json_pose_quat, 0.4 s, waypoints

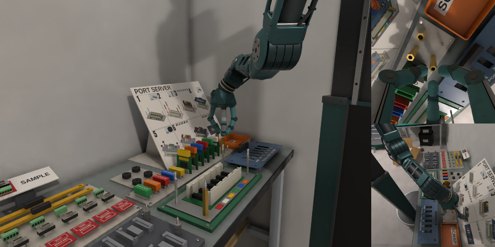R -25 -480 93, 1 1 -100, -54 84 0, 20, tips 0 -19 152, 16 9 153, -16 9 152. Base. Camera 415 270 320, -35 -91 -22, -93 37 -3
{"arm": {"position": [-0.025, -0.480, 0.093], "rotation": [0.004, -0.282, 0.959, 0.003], "gripper": 0.020, "thumb": [0.000, -0.019, 0.152], "index": [0.016, 0.009, 0.153], "middle": [-0.016, 0.009, 0.152]}, "base": [0.000, 0.000, 0.000]}

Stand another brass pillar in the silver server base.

{"arm": {"position": [-0.025, -0.480, 0.072], "rotation": [0.001, -0.277, 0.961, -0.002], "thumb": [0.000, -0.018, 0.152], "index": [0.015, 0.009, 0.152], "middle": [-0.016, 0.010, 0.153]}}
